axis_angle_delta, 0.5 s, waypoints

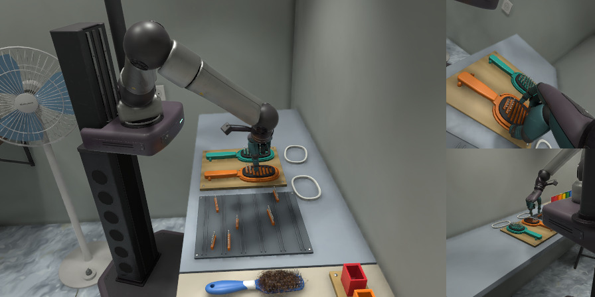R 427 26 69, 0 0 -100, -29 96 0, 33, tips 15 14 124, 15 79 125, 7 44 71, -10 40 62, -22 41 56. Base. Camera 604 -876 647, -26 83 -49, 96 27 -6

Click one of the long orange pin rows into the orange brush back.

position: 8.2 -8.1 -0.9; rotation: -0.02 0.00 1.00 4.2; gripper: 3.4; thumb: 0.0 -0.1 0.0; index: 0.0 0.0 0.0; middle: -0.1 0.0 0.3; ring: 0.0 0.0 0.4; little: 0.0 -0.1 0.3
